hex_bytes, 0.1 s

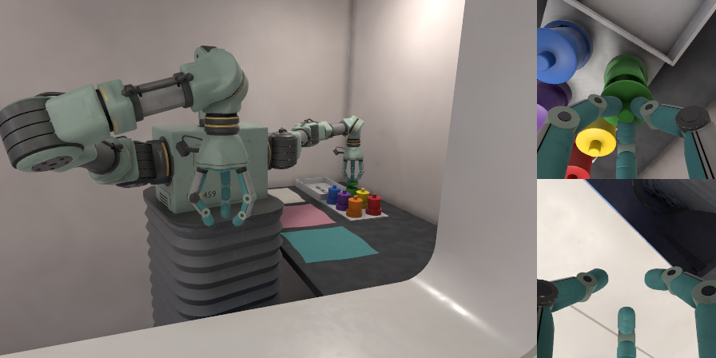R -79 227 639, 0 100 0, 85 0 53, 40, tips 0 -28 146, 24 14 146, -24 14 146. L 381 402 1630, 3 100 0, 21 0 98, 10, tips 0 13 146, 12 -7 146, -11 -7 146. Base. Camera 1396, 0 24 97, 100 -1 0

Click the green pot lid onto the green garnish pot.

800800800800800800B8D8008008008008008008008008008017FD7FB80B801803FFF800800800800800800800800800800800800
